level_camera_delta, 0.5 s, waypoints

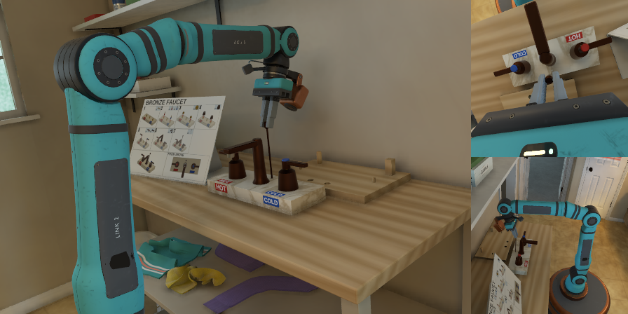R 66 184 1119, -27 94 -20, -60 0 80, 14. Base. Camera 382, -3 23 97, 99 11 0

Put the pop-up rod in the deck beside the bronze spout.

R498510499500500500493 B500500500
